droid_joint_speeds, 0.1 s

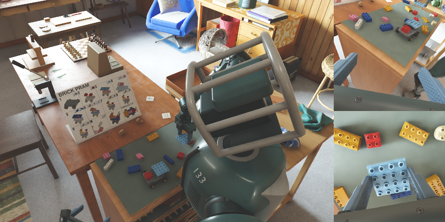R joints 57 115 -107 124 -108 43 -26, 155 -484 113, 1 0 -100, -66 75 -1, 63. L joints 57 19 -75 55 129 -69 84, 484 -21 149, -30 -84 -45, -94 34 0, 110. Torso joints 459. Base. Camera 169 450 1055, 6 -77 -64, -100 -7 -1

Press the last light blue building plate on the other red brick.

[0.13, -0.57, 0.30, 0.39, -0.37, 0.62, 1.20, 0.51, 0.00, 0.01, 0.00, 0.01, 0.00, 0.00, 0.00, 0.00, 0.000, 0.000, 0.000, 0.00]
